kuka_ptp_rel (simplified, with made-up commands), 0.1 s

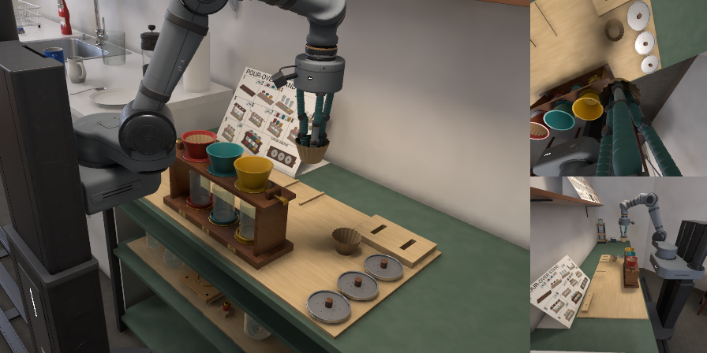R joints 85 -56 16 91 -26 87 -75, 377 -325 1088, 1 0 -100, 35 -94 1, 24. Torso joints 771. Base. Camera -359 -934 1500, 62 63 -46, 73 -68 5

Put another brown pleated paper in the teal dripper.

PTP_REL {A1 -0.39, A2 -2.86, A3 -3.22, A4 4.29, A5 0.55, A6 -1.38, A7 3.78}
GRIP(24.2)
